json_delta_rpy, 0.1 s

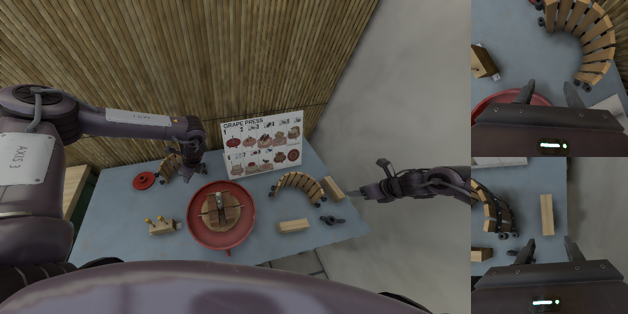R 472 -463 136, 34 14 -93, 38 -93 0, 58. L 480 243 142, 7 28 -96, 97 -22 1, 57. Base. Camera 131 6 733, 62 7 -78, 10 -99 0

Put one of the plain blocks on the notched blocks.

{"right": {"position": {"x": 1.4, "y": 1.0, "z": -3.5}}}
